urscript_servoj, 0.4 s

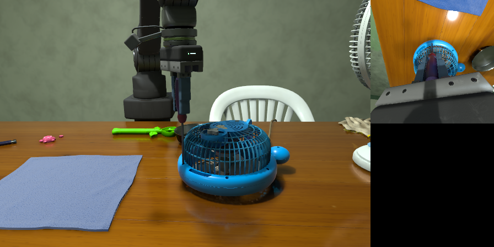R joints -18 50 57 0 72 -100, 665 212 181, 1 0 -100, -88 -48 -1, 23. Camera 1200 269 297, -96 -9 -27, -9 100 -2
servoj([-0.3175, 0.8764, 0.9972, -0.0013, 1.2547, -1.7537])
rq_move(202)

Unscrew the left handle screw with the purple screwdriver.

servoj([-0.3154, 0.8876, 0.9882, 0.0061, 1.2667, -2.6933])
rq_move(224)
